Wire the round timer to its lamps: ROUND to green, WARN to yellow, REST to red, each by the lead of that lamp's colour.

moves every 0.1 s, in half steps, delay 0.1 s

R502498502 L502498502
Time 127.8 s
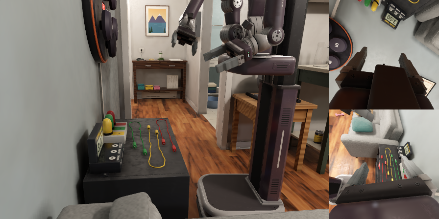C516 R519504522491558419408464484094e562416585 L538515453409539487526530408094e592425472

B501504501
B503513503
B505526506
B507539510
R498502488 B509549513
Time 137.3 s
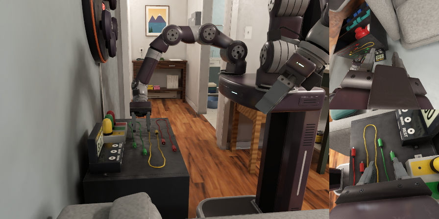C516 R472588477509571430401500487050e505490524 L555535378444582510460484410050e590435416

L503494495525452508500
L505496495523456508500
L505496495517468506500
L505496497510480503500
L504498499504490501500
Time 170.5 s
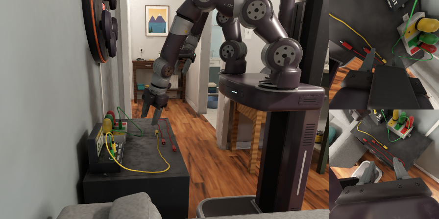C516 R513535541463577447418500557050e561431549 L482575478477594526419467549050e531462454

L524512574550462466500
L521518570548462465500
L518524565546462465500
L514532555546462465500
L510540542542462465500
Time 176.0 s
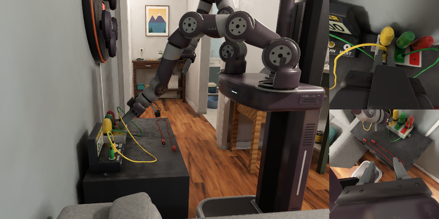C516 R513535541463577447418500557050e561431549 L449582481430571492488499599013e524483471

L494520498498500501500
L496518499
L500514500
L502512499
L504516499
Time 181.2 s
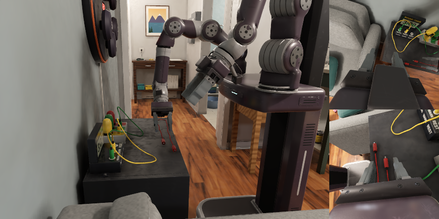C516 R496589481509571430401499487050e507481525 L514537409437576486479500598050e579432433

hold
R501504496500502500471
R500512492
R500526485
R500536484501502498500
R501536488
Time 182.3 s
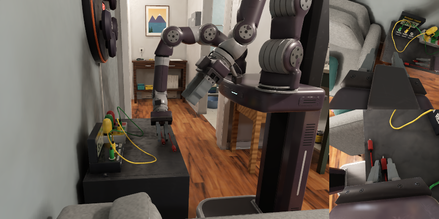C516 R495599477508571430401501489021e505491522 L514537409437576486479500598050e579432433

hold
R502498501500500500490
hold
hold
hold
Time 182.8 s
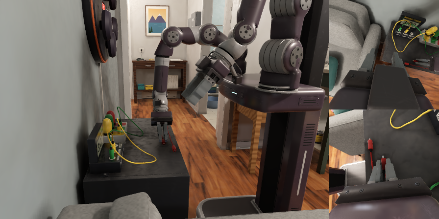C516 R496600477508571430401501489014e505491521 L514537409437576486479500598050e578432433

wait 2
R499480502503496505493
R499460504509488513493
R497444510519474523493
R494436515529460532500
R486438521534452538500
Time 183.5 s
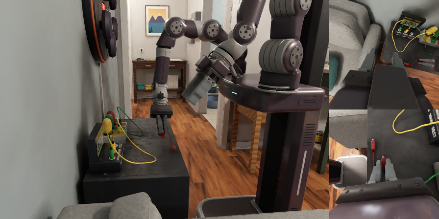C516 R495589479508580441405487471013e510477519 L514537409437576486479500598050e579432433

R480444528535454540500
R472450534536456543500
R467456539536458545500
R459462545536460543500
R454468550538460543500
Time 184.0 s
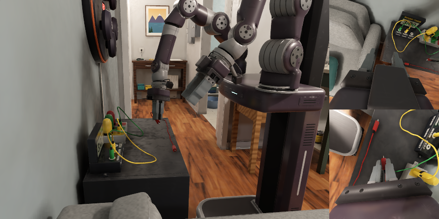C516 R487576488491595470434472431013e521459516 L514537409437576486479500598050e578432433

R447474552538462545500
R441482553536462545500
R434492555538462543500
R426500555536462543500
R417512551534460544500
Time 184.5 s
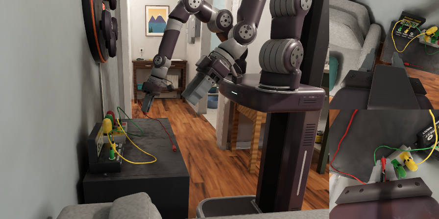C516 R470573502460591493473481406013e524459516 L514537409437576487479500598050e578432433

R411524547532458545500e491568518 Le500500500
R415532534526460544500
R424536522520464540500
R446532509511474530500
R468522502504486518500
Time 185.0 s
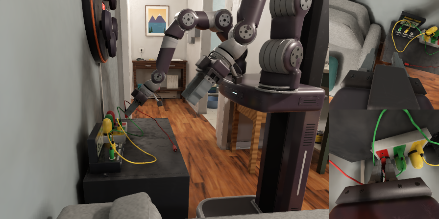C516 R449581510432573493509499400013e519477521 L514537410437576487479500598050e578432433

R485510500
R498504501501498502500
hold
hold
hold
R496508501501500498500
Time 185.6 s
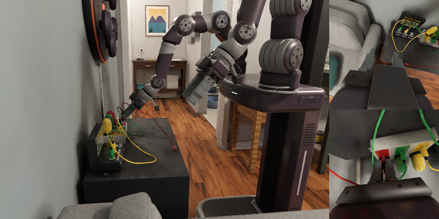C516 R447583510430571492512500401013e518480521 L514537409437576486479500598050e578432433

R491516504
R493518504499500498500
R498514501
R502514501
R504516499
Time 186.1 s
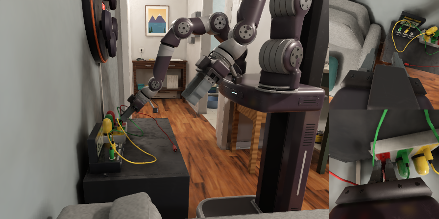C516 R445586510431571492512500401013e516483521 L514537409437576486479500598050e578432433

R506522500
R508524500
R508522500
R508526500502500494500
hold
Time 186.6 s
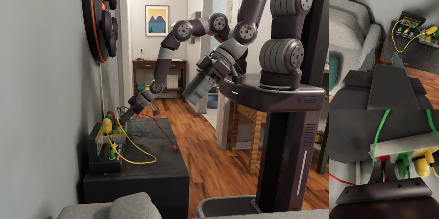C516 R445588510429569492511500401013e515486521 L515537409437576487479500598050e578432433

R508524502
R506514502
R506504502
R504500501
R504498501
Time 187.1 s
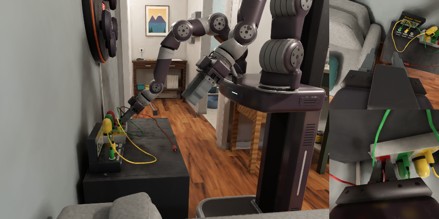C516 R445588510430571492511500401013e515485521 L514537409437576486479500598050e578432433

hold
hold
R504498501500500500514
hold
hold
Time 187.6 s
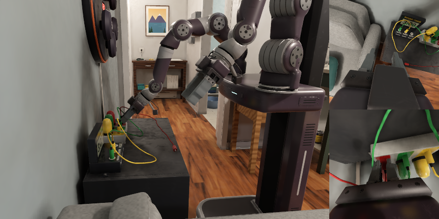C516 R446588510431572492512500401027e515484521 L514537409437576486479500598050e579432433

hold
R510490501499500498500
R525480498500502494500
R552468491496510484500
R585456477487522472500
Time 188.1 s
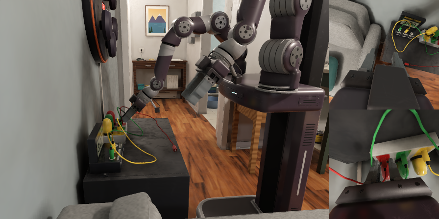C516 R451584509435575493508498400027e518478520 L514537410437576486479500598050e579432433

R603452461477534463500
R600462450469540459500
R592474441464542455523
R584484439462542455500
R578488438462542455500
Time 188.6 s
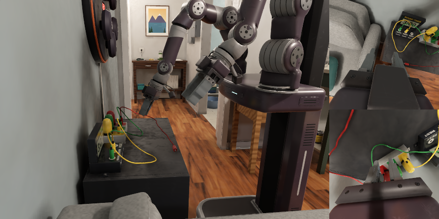C516 R476576496463592487469474408051e530463516 L514537409437576486479500598050e578432433

R574492437462540457500
R568496437460538456500
R564500438460538456500
R559506439462538455500
R555512440463538453500
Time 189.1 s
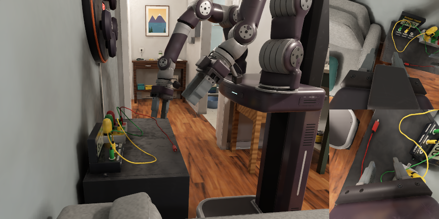C516 R494576480491592463428468438050e534465516 L514537409437576486479500598050e578432433

R550518445463538453500
R547526446463540453500
R539534454467540454500
R530542462468540457500
R521540476476534467500
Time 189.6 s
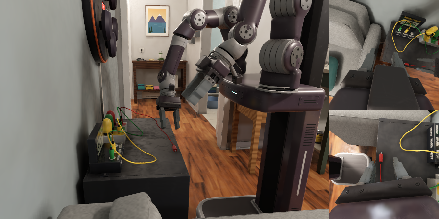C516 R505584466509576436403491476050e528478515 L514537409437576486479500598050e578432433

R511532488485522479500
R505522497492512490500
hold
hold
R502498501500500500500
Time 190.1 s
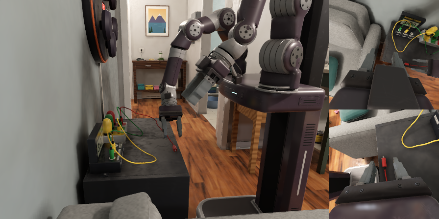C516 R506589465509571430401500487050e526485515 L514537409437576487479500598050e578432433

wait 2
R503504497500500500471
R504512491
R508526484
R509536482500502500500
R505536487
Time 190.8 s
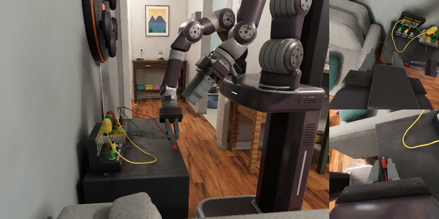C516 R507593462510571430401500487021e525490513 L514537409437576486479500598050e578432433

R504528493
R503520497
R502512501
hold
hold
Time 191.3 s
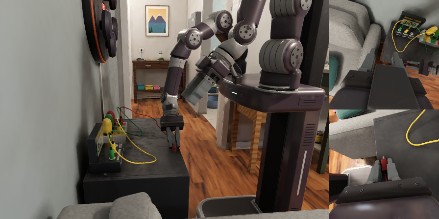C516 R508600460509571430401500487021e525494512 L514537409437576487479500598050e578432433

R502498501
R502498501500502500490
hold
hold
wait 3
R502480501502496507493
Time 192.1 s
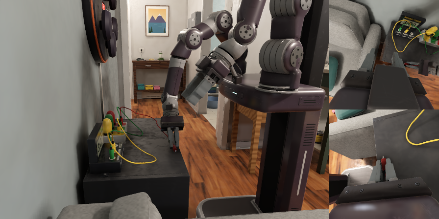C516 R508599460509571430401500488014e525494512 L514537409437576487479500598050e578432433

R500460500504490516493
R494442498510480534493
R487432495518468550500
R479434493522462557500
R470438490522460559500
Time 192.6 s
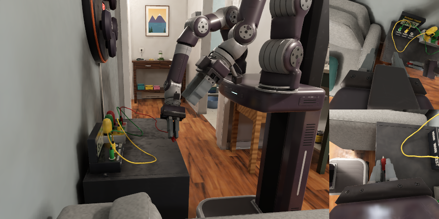C516 R505585460497579439411470466013e535478511 L514537409437576486479500598050e578432433

R459446489522460557500
R454454488525464556500
R442460485527464557500
R434468483531466556500
R428480483533466554500
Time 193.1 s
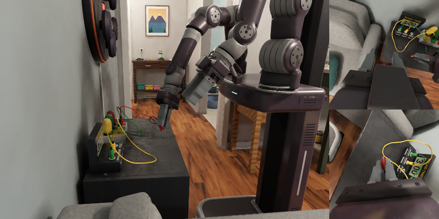C516 R491574456471584454452446431013e543472508 L514537409437576486479500598050e578432433

R424488484536468551500
R419498485539470547500
R415506484544472545500
R415516486547474543500
R416526488548476539500e459544442
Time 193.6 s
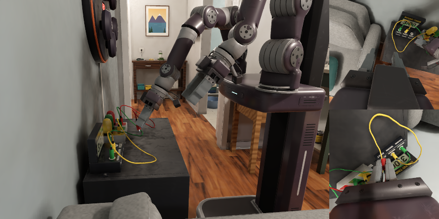C516 R469574451446580474496467406013e534475495 L514537409437576486479500598050e579432433

R421532492549480535500e464560447
R431534494544484530500e467564452 Le504502501
R451530498529490522500
R471522501513496512500
R487510501505500505500
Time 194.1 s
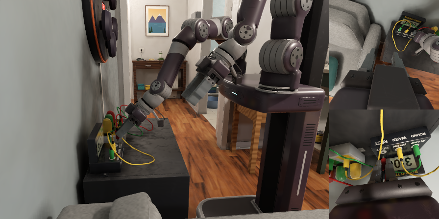C516 R453582449431571491512500401013e527488485 L514537409437576487479500598050e579432433

hold
hold
hold
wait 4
R501498504
hold
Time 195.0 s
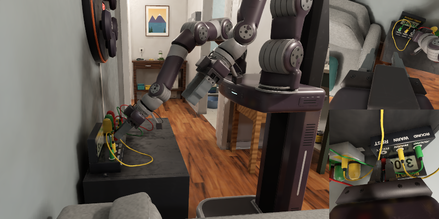C516 R453583449430571492512500401013e526489485 L514537409437576487479500598050e579432433

R501498502
hold
R502500501
R501510498
R499518498499498502500
R499518498
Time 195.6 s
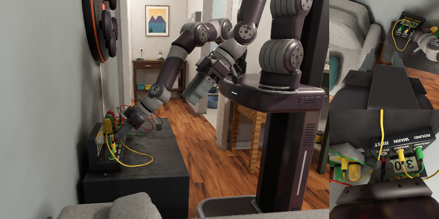C516 R453585449430571492512500401013e526492485 L514537409437576487479500598050e579432433

R498514499
R502512501
R503516503
R505522503
R505526503
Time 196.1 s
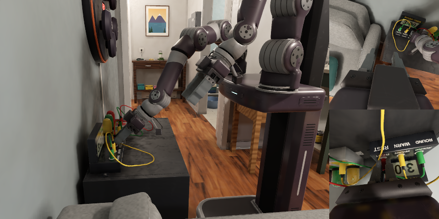C516 R452588448428569491512500401013e526495484 L514537409437576487479500598050e579432433

R507524504
R507526504
hold
R507524504
R505514503
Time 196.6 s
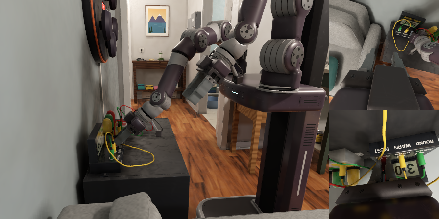C516 R452588448427568491512500401013e526496484 L515537410437576486479500598050e579432433

R503504503
R503500503
R503498503
hold
hold
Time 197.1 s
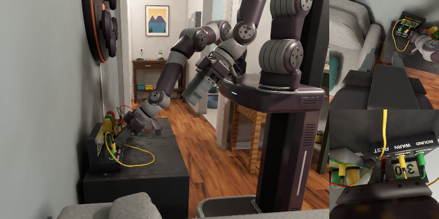C516 R452588448429570491512500401013e525495484 L514537409437576487479500598050e579432433

R504498501500500500514
hold
hold
hold
R509492504
R523480508501500498500
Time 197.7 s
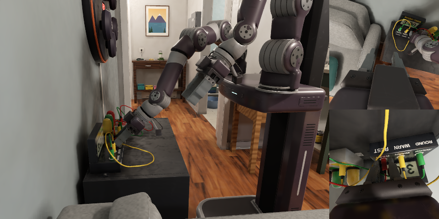C516 R452588448429570491512500401027e526494484 L514537409437576487479500598050e579432433

R545460516
R570438533501500498500
R581424552
R580422566501502496500
R572426579501502496533
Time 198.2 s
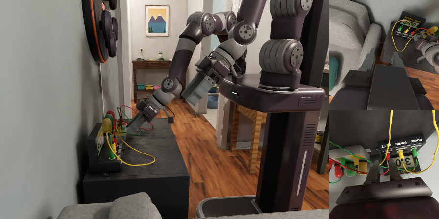C516 R468574457430571491513500401027e537473491 L514537409437576487479500598050e579432433

R564430587
R558434594501500496500
R552436600
R546440601501502496500
R541446597
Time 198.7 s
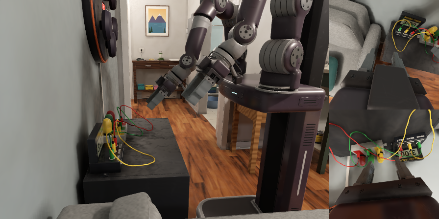C516 R484556481432573491513499401060e551453511 L514537409437576487479500598050e579432433

R531460578e538456553
R521474555502502499500e515464529 Le502502501
R510486532e507478514
R503494513502500499500e503494505
Re500498500
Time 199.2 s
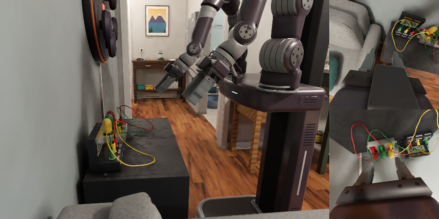C516 R490548496433574492512500401060e557446520 L514537409437576487479500598050e579432433

hold
hold
hold
hold
hold
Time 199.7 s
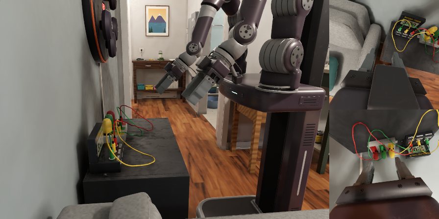C516 R489548496433574492513500401060e557445519 L514537409437576486479500598050e579432433

hold
hold
hold
hold
hold
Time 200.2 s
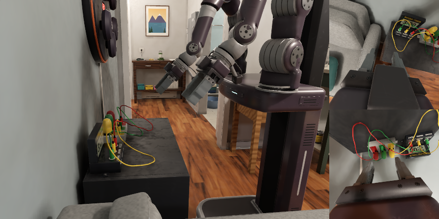C516 R489548496433574492513501401060e557445519 L514537409437576486479500598050e579432433

done
